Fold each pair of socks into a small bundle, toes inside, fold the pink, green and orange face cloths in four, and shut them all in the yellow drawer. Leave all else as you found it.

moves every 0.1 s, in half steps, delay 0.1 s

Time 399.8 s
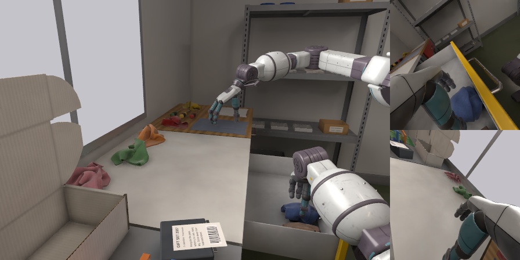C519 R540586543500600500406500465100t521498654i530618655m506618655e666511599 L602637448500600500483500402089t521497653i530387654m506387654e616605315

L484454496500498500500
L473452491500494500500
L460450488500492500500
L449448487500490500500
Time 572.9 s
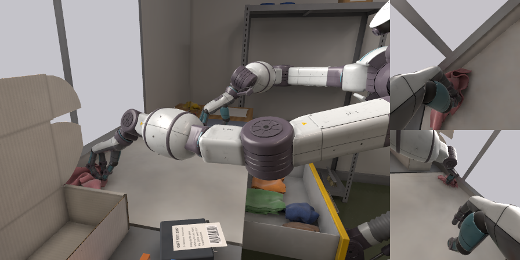C519 R523587498500600500400500495036t521530653i530586655m506586654e621535590 L420614450488597479597507475000t518443651i531438655m506431651e544555384

L500500500476496496500
L502500501482498496500i497520491
L503500497
L507500496
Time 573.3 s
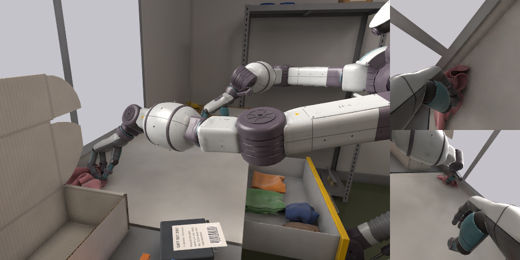C519 R523587498500600500400500495036t521530653i530586655m506586654e621535590 L420614450490595470597503476000t518443651i531438655m506431651e543552391

L512502492
L520502490e499500465
L528502488
L534502487
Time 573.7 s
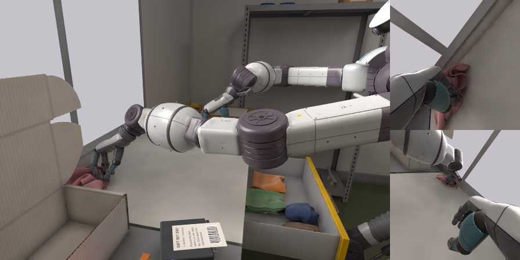C519 R523587498500600500400500495036t521530653i530586655m506586654e621535590 L424614448489595469597503476000t518443651i531438655m506431651e543552384

L538502486
L541502485
L547502483
L552502480
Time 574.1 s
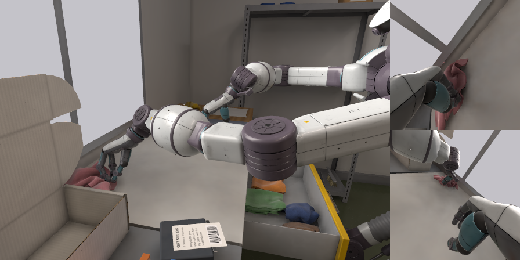C519 R523587498500600500400500495036t521530653i530586655m506586654e621535590 L432614445489595469597504476000t518443651i531438655m506431651e544555373

L554502479e510502437
L556502479
L547502481
L534502487
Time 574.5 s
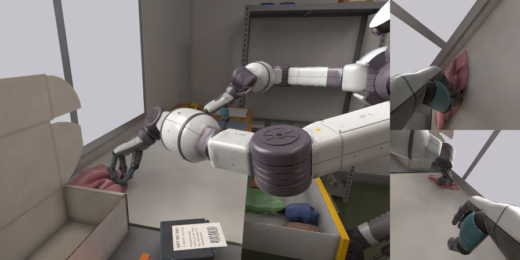C519 R523587498500600500400500495036t521530653i530586655m506586654e621535590 L443614441488595470597504476000t518443651i531438655m506431651e547556361

L517502493
hold
hold
hold
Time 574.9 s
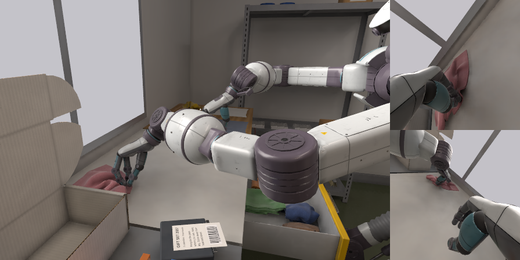C519 R523587498500600500400500495036t521530653i530586655m506586654e621535590 L445614440489595470597503476000t518443651i531438655m506431651e547556359

hold
R487500499500496500500 L513502501
R475502499500492500500 L527502499
R460504496501488502500 L543502499
R449504497501484502500 L551502499
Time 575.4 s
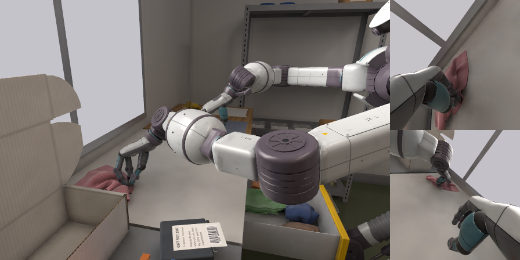C519 R520587498500600500400500491036t521530653i530586655m506586654e619536589 L449614440489595470597503476000t518443651i531438655m506431651e548557356

R445504496499482502500 L558502499e510498466
R443504497499482502500 L558504499e509500471
R443506497499484502500i500499500 L558502499e509502473
R443504497499484502500 L558504499e510506475
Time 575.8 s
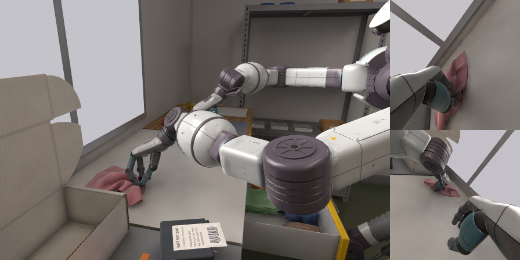C519 R509588497499600500402499479036t521530653i530586655m506586654e614537585 L460614440489595470597504476000t518443651i531438655m506431651e550557349

R445504496499482502500 L557502497
R445504496499482502500e471498477 L557502497
R443504497499482502500 L560502500
R444504499501484502500 L558502499
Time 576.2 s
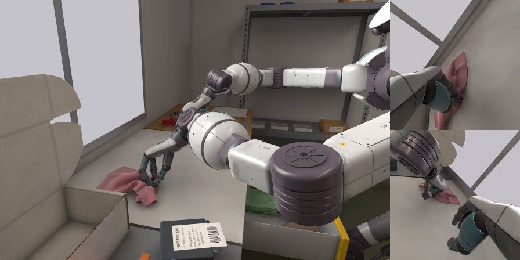C519 R497589497498600499405498467036t521529653i530586654m506586654e608537580 L472614440489595470597504476000t518443651i531438655m506431651e552558344

R446506498499484502500 L558504499
R443504497499484502500t500501500 L558502499
R443504497499482504500m500499500 L558502499e508500483
R445504496501482504500 L558502499
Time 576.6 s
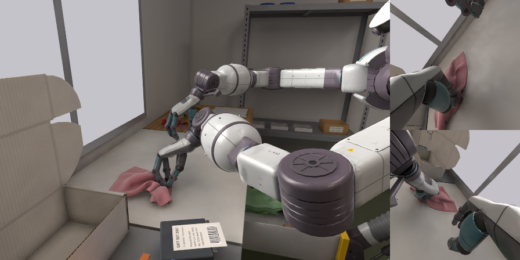C519 R485589496497600498411497455035t521530653i530586654m506586654e602539574 L485614440489595470597504476000t518443651i531438655m506431651e555560340

R445506496501484502500 L558502499
R445506496499484502500 L558504499
R456504497499486502500e471506469 L545502498
R469502500501490502500e480496479 L531504500
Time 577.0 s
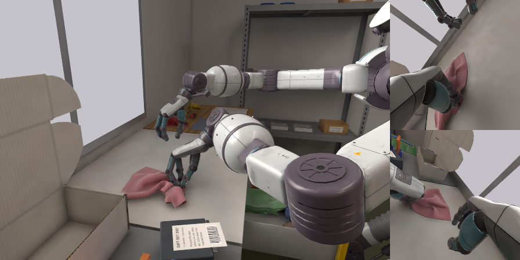C519 R475590496496600497416495446035t521530653i530586654m506585654e595540567 L495614439489595470597504476000t518443651i531438655m506431651e556561337

R484498500e489496489 L516502500
R494500500
hold
hold
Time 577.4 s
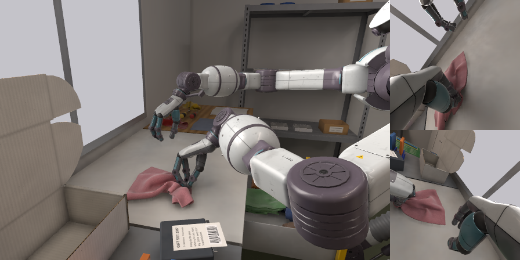C519 R472590496496600497418495443035t521530653i530586654m506585654e594540566 L498614439489595470597504476000t518443651i531438655m506431651e557561336

hold
R500502500500504500500 L500488500501502498500t506480491i498519492
R498502499500508500500 L498474501505504497500t505489495i498511495m500502501e499482490
R495504497499514498500 L495458497509504494500t505505500i501498499m500499502e501474481
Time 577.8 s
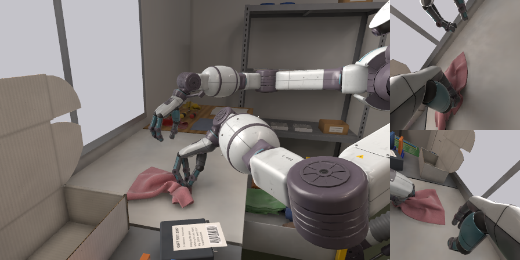C519 R472591496496600498416495445035t521530653i530586654m506585654e594540566 L498612439490595471597503475000t515444651i527437655m506431652e557560336

R493504496501516498500 L494450493511506493500t506507502i503497500m500502503
R492506494501520498500 L491452490512506492500t505510502i501493500m500498502
R492506492501520498500 L487464489514506492500t504507502m500499501
R491508488501522498500 L472474483516508491500t501507501i500493500m500495500
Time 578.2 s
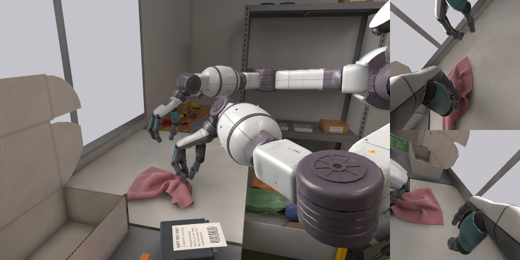C519 R470592494498600499409498458035t521530653i530586654m506585654e593539564 L496603438494598480595500470003t521454653i530431655m506430654e558556331

R488510485501524498500 L456480475518508491500t500502500i500498500m500499500
R484512478503526497500 L437482467520508490500t500504500i500496500m500497500
R483512474503526495500e475488469 L424484465520508490500t500501500i500499500m500499500e514486474
R482512472503526495500e474488466 L416486465518508491500t500504500i500495500m500496500
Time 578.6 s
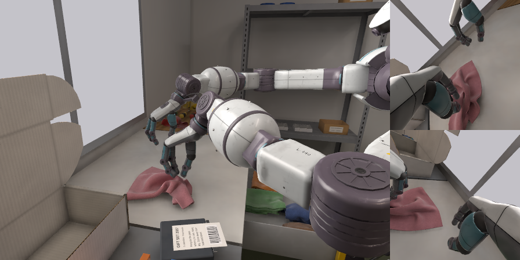C519 R467594490501600500403501475035t521530653i530586654m506585654e589538560 L484599432500600493593497464010t521457653i530427655m505427654e561554325

R481514474501526496500t500501500i500499500e474492464 L414488465514506492500t500501500i500499500m500499500
R483516474501526498500 L420496472509504494500t500504500i500496500m500496500
R483516476501526498500 L424498481505504497500t500502500i500499500m500499500
R483518476501524498500 L432502487t500505500i500496500m500495500
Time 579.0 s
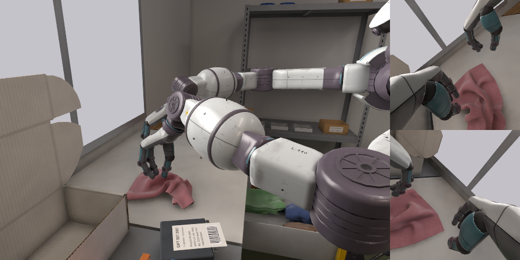C519 R464597486503600500400503491033t521531653i530585654m506585654e584537552 L470598428505600498592495461017t521460653i530423655m505423654e559553326

R483518476501524496500 L435504489500500500500t500501500i500499500m500499500
R484520473501522496500 L437510490499500498500t500504500i500496500m500496500
R485520475501522496500 L436514493499500498500t500501500i500498500m500499500e479494537
R485524475501522498500m500499500 L438518494t501505500i500495500m500496500
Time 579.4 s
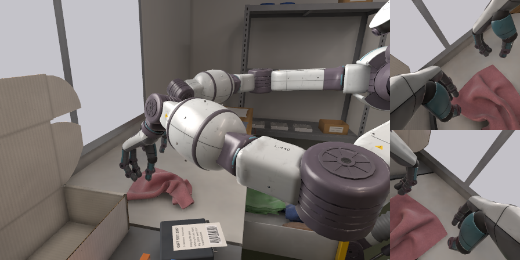C519 R461601481507600499400507507033t521531653i530585654m506585654e579538544 L457600426507600498592493461023t521464653i530420655m505420654e556553333

R483522476501520498500 L441520495498498501500t501501500i500499500m500499500
R488520480501516498500 L454518498t500504500i500497500m500496500
R491512484499512498500 L467514501498500501500
R496506493 L482506501
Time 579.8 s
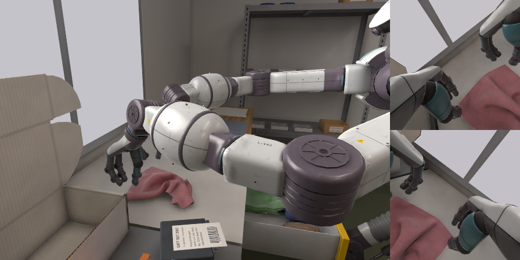C519 R459605477508600498402509519033t521531653i530585654m506584654e576539537 L447604425508600497592492462030t521467653i530417655m505416654e553553340

Lt500501500
hold
L502500499
hold
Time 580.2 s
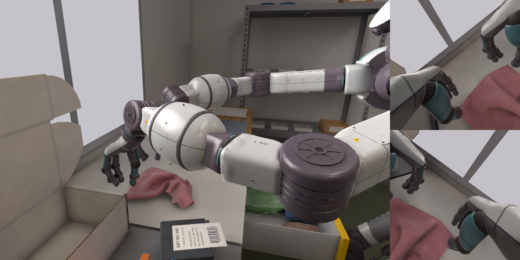C519 R458605476508600498402508519033t521531653i530585654m506584654e576540536 L447604425507600497592492461032t521468653i530416655m505416654e552553341

hold
R498508501 L501508502
R498518501e502502499 L501518502
R500530500 L502530501
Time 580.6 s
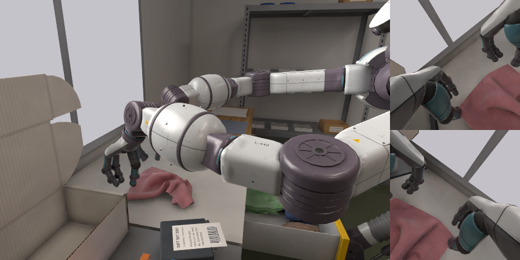C519 R458606476508600498402508519033t521531653i530585654m506584654e576540536 L447605425507600497592492461032t521468653i530416655m505416654e552554341

R498534501 L502536501
R498540499 L503540503
R498538499 L503538503
R500532500 L502530501
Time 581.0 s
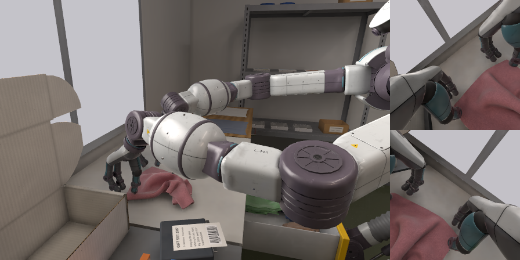C519 R458615476508600498402509519033t521531653i530585654m506584654e575544534 L447613426507600497592492461032t521468653i530416655m505416654e553557342

R500522500 L502522501
hold
L502510499
R500506500t500501500
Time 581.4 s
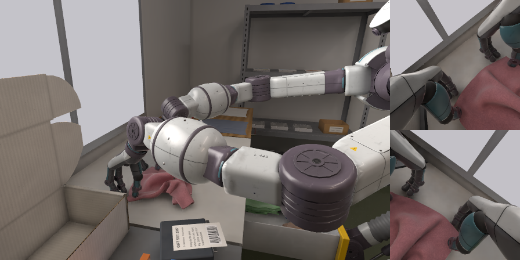C519 R458616476508600498402508519033t521531653i530584654m506584654e576545534 L448615426507600497592492461031t521467653i530416655m505416654e553558342

Lt501501500
hold
Rt500503500i500498500m500498500 Lt501501500
R502506499t500507499i500497500 L501504498t501496500i500503500m500502500
R504506499t501515496i500491498m500495498 L503504497t500500501i500501500m500501500
R506506498t502523493i500486496m500492497 L503504497t500497501i500504500m500504500
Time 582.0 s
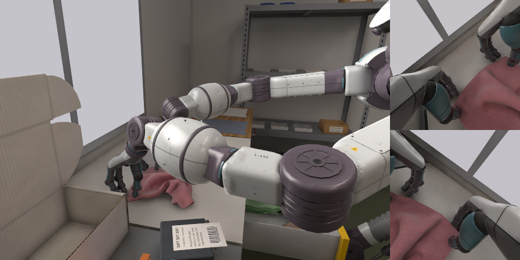C519 R458616476508600498402508519022t522539652i530581654m506582654e576545535 L448615426507600497592492461028t521465653i530418655m505417654e554558341

R506504498t502522493i500485496m501492498 L504504499t500497500i500505500m500505500
Rm501494499 L505504497t500497500m500505500
R504500499t501511496i500492497m500496499 L505506497t500496500i500505500m500505500
R504500499t501513496i499490497m500496499 L503506497t501499500i500501500m500501500e500494494
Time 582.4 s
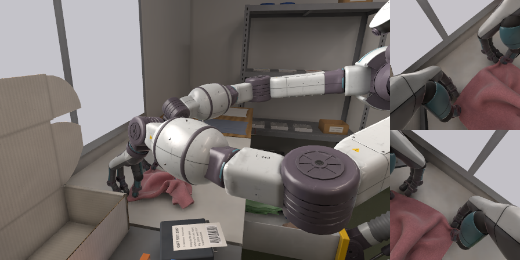C519 R459617476508600498402508519002t523551649i530573652m506574652e576545535 L449615426507600497592492461018t521461653i530423655m505422654e554558340

R506502498m500496499 L503504497t501491498i500507498m501503499
R504502501t501513495i499488496m500496499 L503504497t502481494i499513495m501507497
R504502499t501514495i500487496m500495499 L506506498t503475491i499517494m501509496
R504500499 L506504498t502482493m500507498
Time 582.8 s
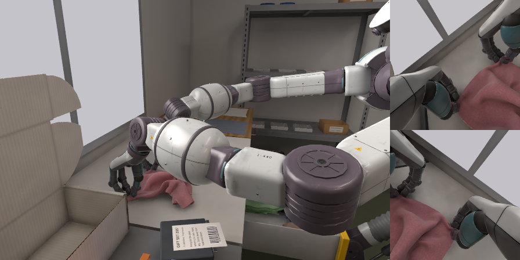C519 R460616476508600498402508519001t523552650i529573653m506572652e576545536 L450615425507600497592492461000t523447649i529434651m506429652e554558339

R506502498i500486496m500495499
Rt501516494m500495498e501492504 L503502497i500509497
R504502499i500485495m500494498 L503502497t502487495i500510497m500504499
Rt501517493 Li500511496
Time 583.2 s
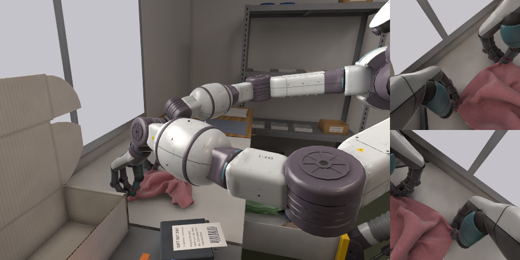C519 R461616476508600498402508519000t523551650i530573654m506571652e577544537 L451615425507600497592492461000t522446649i530433652m506431652e555558338

Lt502486495i500511496m500504499
Rt501518493i499485495 Li500512496m500504499
Lt502485495m500505499
Rm501495499 Lt502485494i499512495
Ri499484494 L500504500t502484493i498513495m500505498
Rt501519492m501495498 Lt502483493
Rm500495498
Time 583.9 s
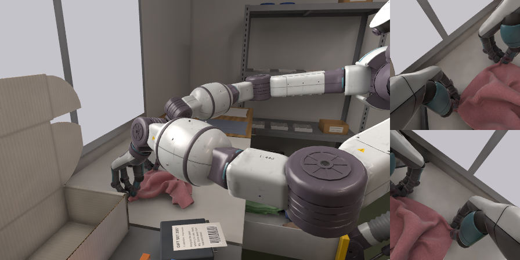C519 R461616476508600498402508519000t523551651i530572654m506569653e577544537 L451615425507600497592492461000t521446650i529434653m506434652e555558338

Li500514494m501504498
hold
L499500498501500502500t503484494i500513495m501504499
L500492500503500505500t501493498i500506498m500500501
L502486499505500509500t500506502i501496501m500494502
L502480501t500512502i501491501m499490502
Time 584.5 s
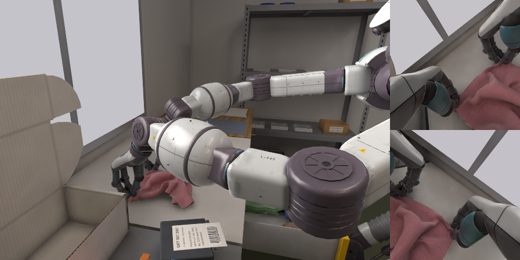C519 R461616476508600498402508519000t523551651i530572654m506569653e577544537 L451614425504600499592496461000t521448651i529433654m506433653e556558336

L500482500t500510503i500494501m499494502
L499484502t500509502i500494501m500494501
L498492501t500503500i500498500m500498500
Lt500505500i500495500m500495500
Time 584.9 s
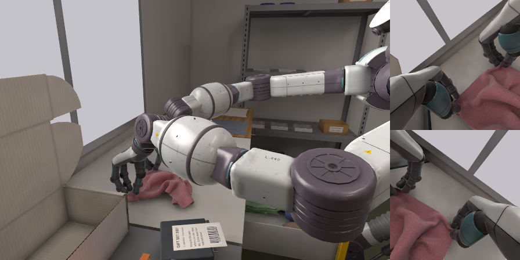C519 R461616476508600498402508519000t523551651i530572654m506569653e577544537 L451611425503600499592497461013t521459654i530426655m506425655e556557335

Lt500506500i500494500m500494500
L500500500
Li500497500
hold
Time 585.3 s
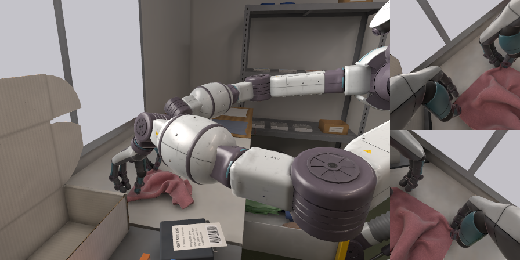C519 R461616476508600498402508519000t523551651i530572654m506569653e577544537 L451610425503600499592497461025t521464654i530420655m506419655e556557335

hold
hold
Lt500502500i500498500m500498500
Lt500503500
Li500498500m500498500
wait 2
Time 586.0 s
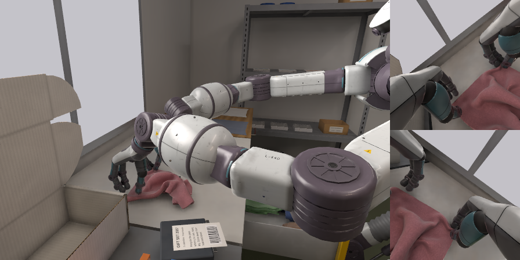C519 R461616476508600498402508519000t523551651i530572654m506569653e577544537 L451610425503600499592497461031t521468653i530416655m506416655e556557335

hold
Li500499500
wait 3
L494502502501494502500
L491504505501490504500
L488510508501490504500
L488514508501496502500
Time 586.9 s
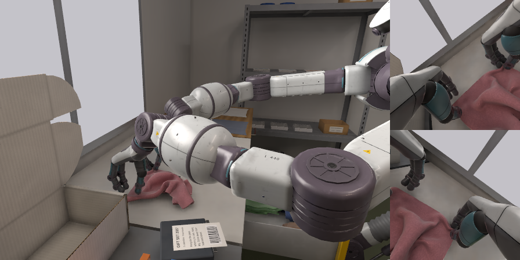C519 R461616476508600498402508519000t523551651i530572654m506569653e577544537 L450611425501600500594499465031t521468653i530416655m506416655e556558336

L491518506
L495520503
L498520501
L498518499
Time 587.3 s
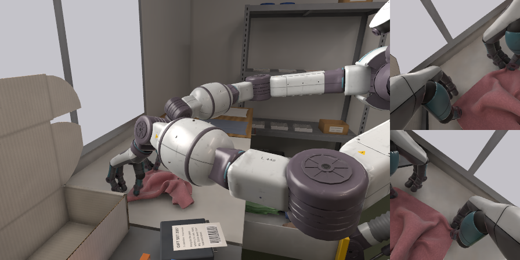C519 R461616476508600498402508519000t523551651i530572654m506569653e577544537 L448614427501600500594499466031t521468653i530416655m506416655e555559338

L499514498t501501500
Ri500483494
hold
hold
Rt501520492m501495498 Lt501500500i500502500m500502500
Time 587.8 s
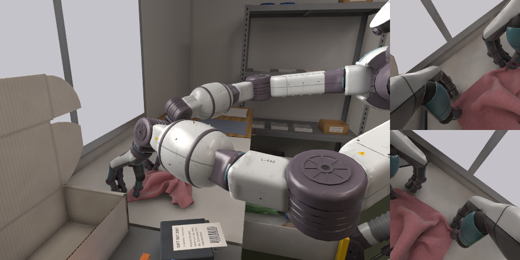C519 R461616476508600498402508519000t523551651i531572654m506568653e577544537 L448615426501600500594499466031t521468653i530416655m506416655e555559338

L502512499t501497499i500503499m500502499
L504512499t501489497i500508498m500504498
L505510497t500498500i500503500m500503500
L503510497t500499501i500502501m500503501
L503510497t500501502i500501501m500503501
